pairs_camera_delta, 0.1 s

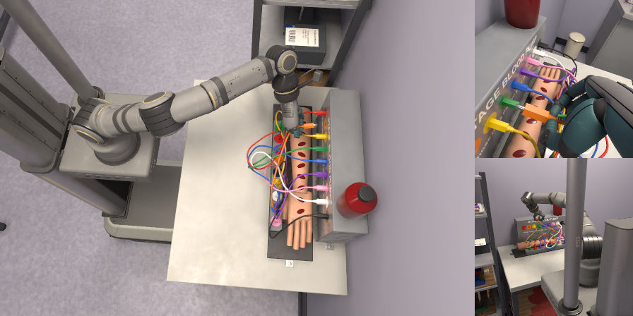R 181 -85 949, 48 27 84, -24 96 -16, 0, tips 13 31 90, 16 45 91, 5 38 53. Base. Camera 1901, -1 -35 -94

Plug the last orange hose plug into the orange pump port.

position x=+2 y=-2 z=+7 rotation rx=+0.5 ry=+0.6 rz=+0.3 thumb thumb_x=+2 thumb_y=+10 thumb_z=-6 index index_x=+1 index_y=-9 index_z=-5 middle middle_x=+0 middle_y=+0 middle_z=+0 | base forward=+0 left=+0 turn_left=+0.0
